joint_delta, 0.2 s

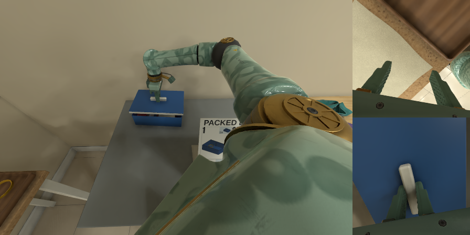R joints 99 54 -104 81 120 -93 17, 538 -379 135, 0 -1 -100, -61 79 -1, 17. L joints 68 74 -66 64 115 -99 -2, 445 619 113, 1 0 -100, -35 -94 0, 70. Torso joints 326. Base. Head -49 49. Camera 123 -59 559, 44 -50 -75, -75 -66 0

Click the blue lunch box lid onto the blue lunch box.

R486501501508478523500483 L500500500501500500500500 B500500500 E501500
